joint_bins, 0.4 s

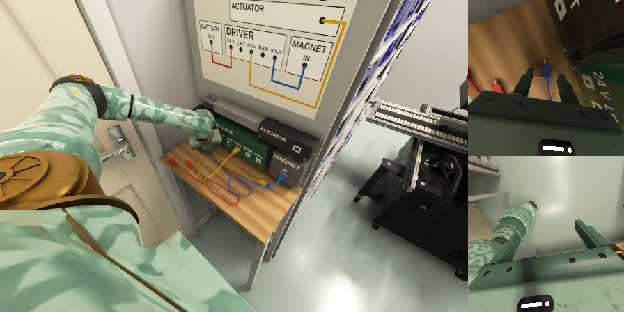R joints 25 145 -35 141 142 -61 28, 223 -412 260, 0 0 -100, 0 -100 0, 110. L joints 87 73 -113 98 71 -66 115, 461 504 33, 30 30 -90, 79 -61 7, 48. Torso joints 392. Base. Head 41 45. Camera 109 53 552, 53 46 -71, 66 -75 0

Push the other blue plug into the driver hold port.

128 128 128 128 128 128 128 255 122 123 128 118 125 137 125 111 128 128 128 128 128 128
